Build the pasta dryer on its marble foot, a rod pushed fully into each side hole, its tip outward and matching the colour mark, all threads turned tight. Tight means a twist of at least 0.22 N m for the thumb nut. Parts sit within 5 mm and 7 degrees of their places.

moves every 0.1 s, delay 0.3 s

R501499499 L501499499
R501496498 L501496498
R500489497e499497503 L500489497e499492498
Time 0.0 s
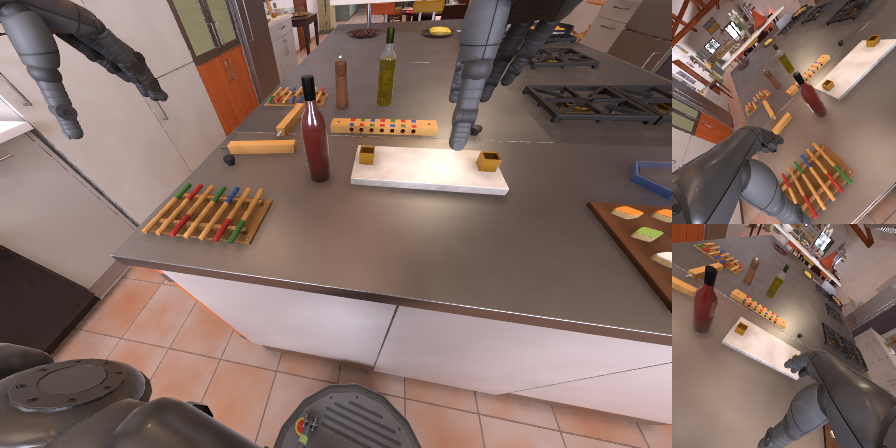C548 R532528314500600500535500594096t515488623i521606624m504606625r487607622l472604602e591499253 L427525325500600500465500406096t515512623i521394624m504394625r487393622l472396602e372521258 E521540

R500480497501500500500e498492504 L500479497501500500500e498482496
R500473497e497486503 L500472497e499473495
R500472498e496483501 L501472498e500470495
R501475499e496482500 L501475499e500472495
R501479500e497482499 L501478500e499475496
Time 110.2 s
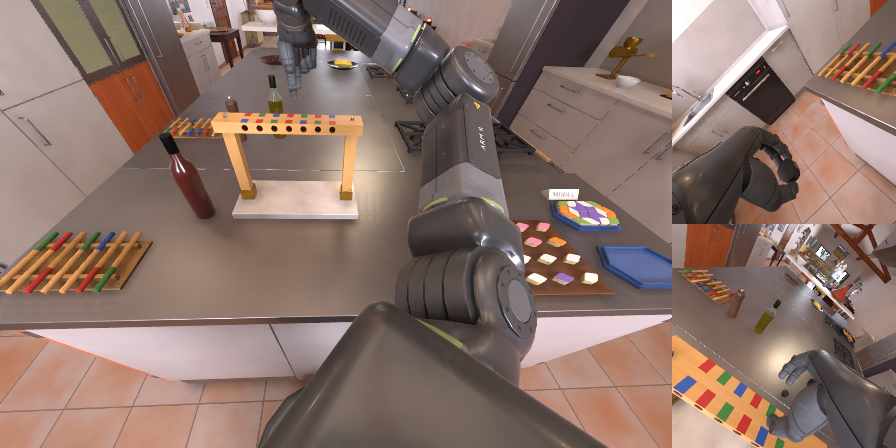C547 R477541399500600505490495599050t515515624i524580626m506579625r490540566l478539560e549528351 L388589241500600500599500486027t515474624i524432625m506433625r490457556l478459551e384554165 E449545

R536510546500495500500
R529526537500495499500i500501500
R523542530500496499500
R518554523500496500500
R515560520500495500500r500500499e515520499
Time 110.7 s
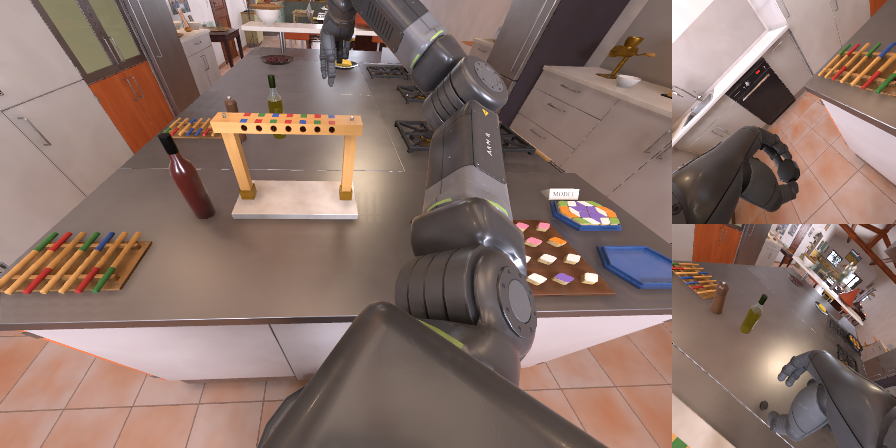C547 R497542424499600503481497598045t515517624i524576626m506577625r490540566l478539560e552531350 L388589241500600500599500486027t515474624i524432625m506433625r490457556l478459551e384554165 E449545

R514562518500495500500
R514562517500495500500
R514561517500495500500
R514561518500495500500
R514559517499495500500
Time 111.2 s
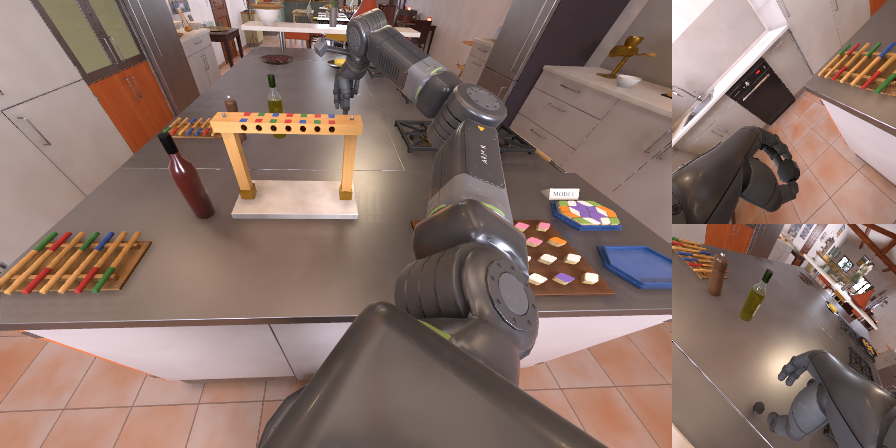C547 R507569437500600502473498596046t515516624i524577626m506578625r490540566l478539560e558540351 L388588241500600500599500486027t515474624i524432625m506433625r490457556l478459551e384553164 E449545

R513554516499496500500
R509539511500497500500
R505525507
R502510502
R501502500
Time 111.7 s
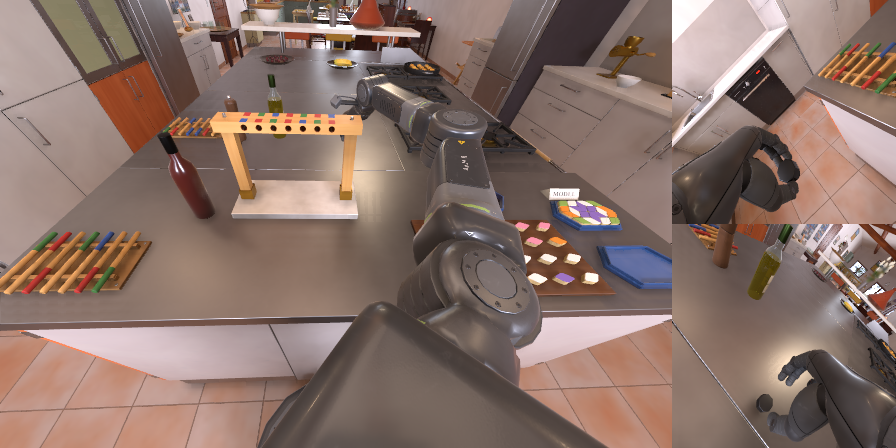C547 R514602447500600500464500593046t515516624i524577626m506578625r490540566l478539560e554551353 L387588241500600500599500486027t515474624i524432625m506433625r490457556l478459551e384553164 E449545

hold
hold
R500499498500499500500
hold
hold
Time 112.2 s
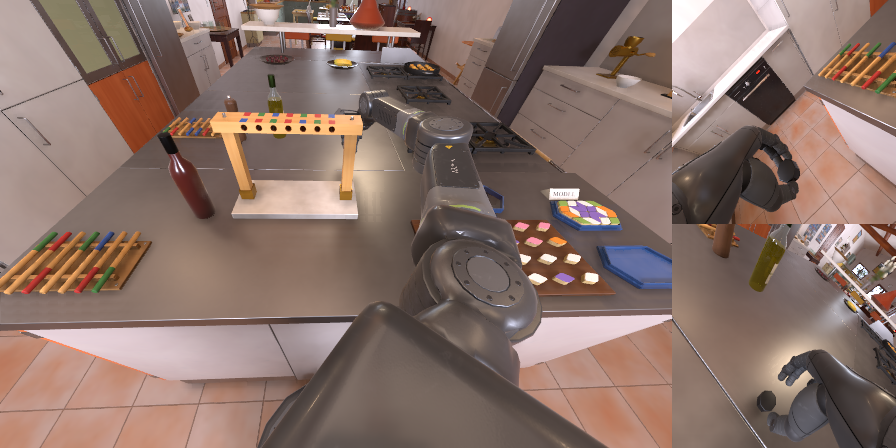C547 R516607448500600500464500593046t515516624i524577626m506578625r490540566l478539560e552553353 L387588241500600500599500486027t515474624i524432625m506433625r490457556l478459551e384553164 E449545

hold
R499509498
R498519498
R498524498
R500521499e495505502
R500513499
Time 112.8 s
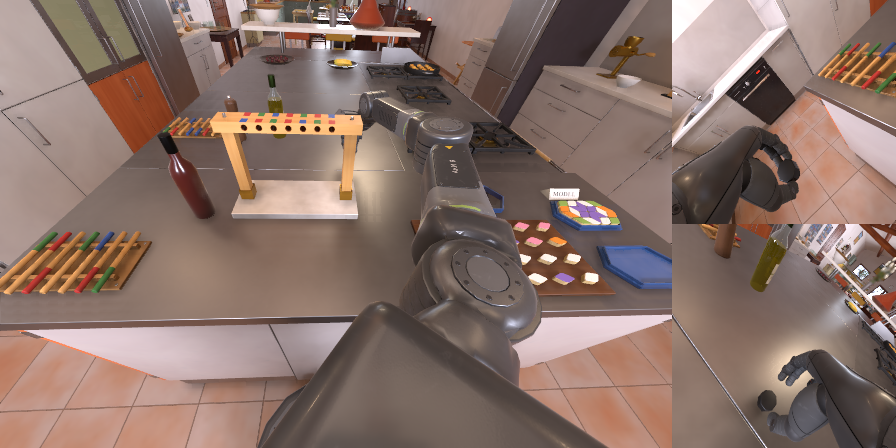C547 R516608448500600500463500593046t515516624i524577626m506578625r490540566l478539560e553553353 L388588241500600500599500486027t515474624i524432625m506433625r490457556l478459551e384553164 E449545

R500504499 Lt502491498i498505499m500504498
hold
hold
Rt500503500i500497500m500497500
R500499499t500508500i500491500m500491500
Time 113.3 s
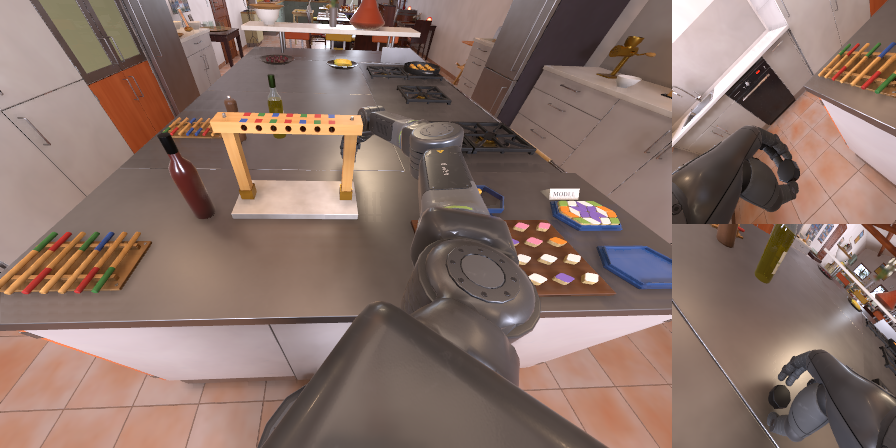C547 R515618448500600500463500593046t515516624i524577626m506578625r490540566l478539560e551556353 L387588241500600500599500486027t516474624i524432625m506433625r490457556l478459551e384553164 E449545

Rt500512500i500488500m500488500 Lt499491498
Rt500502500i500498500m500499500
Rt500506499i500497499m500497499r500500499l500500499
Rt501511498i499495499m500496498r500500497l501500497
Rt501513497i499493498m500493498
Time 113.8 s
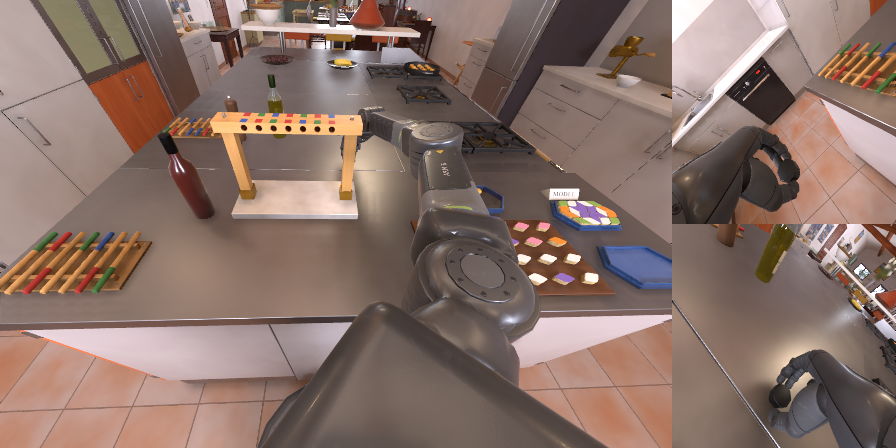C547 R515618448500600500463500593031t515523624i524569626m506570626r490540566l478539560e551556354 L387588241500600500599500486027t517475624i523431626m506434625r490457556l478459551e384553164 E449545

Ri499493498r500500497l501501497
Rt501512497i499492498m500493498r500500497l501501497
hold
Rr500500497l500500498
hold
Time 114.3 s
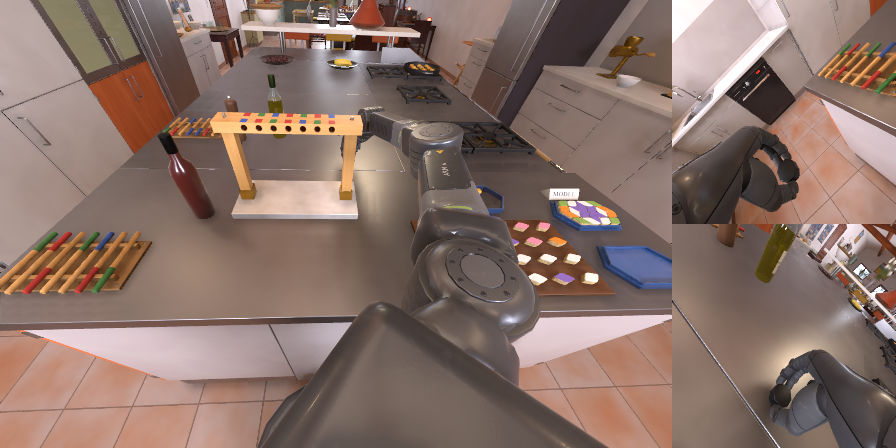C547 R515618448500600500463500593027t515526624i523568625m506568625r490540563l479539557e551556354 L387588241500600500599500486027t516474624i523431626m506433625r490457556l478459551e384553164 E449545

R500495499r500501497l500500498
R500490499
R500483498
R500476498i500493498r499501499l500501499
R500475499
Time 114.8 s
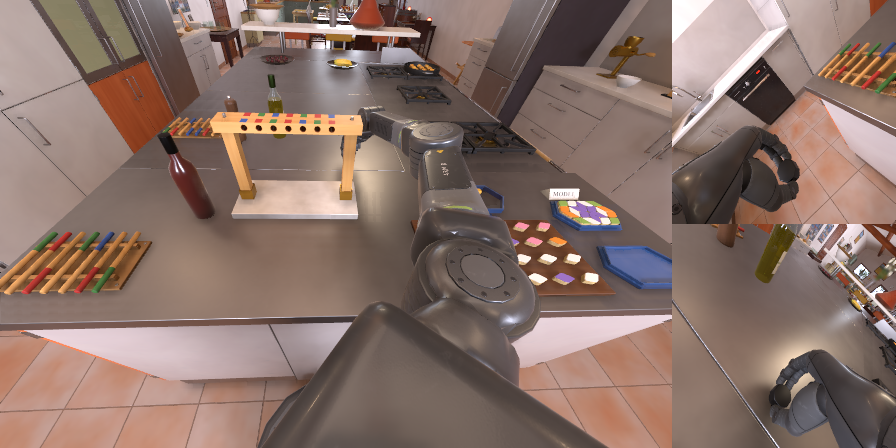C547 R515617448500600500463500593027t515526624i523567625m506568625r490541558l479540553e551556354 L387588241500600500599500486027t516474624i523431626m506433625r490457556l478459551e384553164 E449545

R500480499
R501488498i499494499r500501499l500501499
hold
R500498499
hold
